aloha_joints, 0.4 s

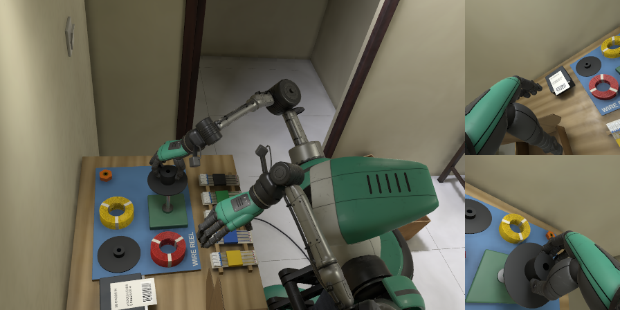R joints 10 118 27 114 89 -73 61, 544 -344 166, -1 -2 -100, 92 -39 0, 40, tips 15 19 124, 21 74 125, 3 75 125, -12 68 122, -28 70 109. L joints 154 22 -83 94 -82 99 -107, 473 -13 318, 0 0 -100, -100 0 0, 96, tips 15 12 123, 21 -106 124, 4 -106 125, -13 -107 122, -28 -104 102. Torso joints 99. Base. Camera 741 538 1154, -29 -66 -69, -95 27 15
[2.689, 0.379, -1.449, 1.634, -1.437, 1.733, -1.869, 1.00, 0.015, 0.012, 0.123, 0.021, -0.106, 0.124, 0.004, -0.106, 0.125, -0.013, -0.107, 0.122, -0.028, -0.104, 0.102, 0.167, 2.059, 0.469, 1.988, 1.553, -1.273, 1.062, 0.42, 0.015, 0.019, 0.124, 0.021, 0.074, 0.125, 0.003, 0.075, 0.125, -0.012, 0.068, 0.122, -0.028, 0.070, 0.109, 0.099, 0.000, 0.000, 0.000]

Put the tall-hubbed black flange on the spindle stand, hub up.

[2.689, 0.379, -1.448, 1.634, -1.437, 1.733, -1.868, 1.00, 0.015, 0.012, 0.123, 0.021, -0.106, 0.124, 0.004, -0.106, 0.125, -0.013, -0.107, 0.122, -0.028, -0.104, 0.102, 0.111, 2.116, 0.504, 2.036, 1.562, -1.222, 1.140, 0.26, 0.016, 0.038, 0.120, 0.020, 0.062, 0.123, 0.004, 0.067, 0.123, -0.012, 0.068, 0.122, -0.028, 0.070, 0.109, 0.099, 0.000, 0.000, 0.000]
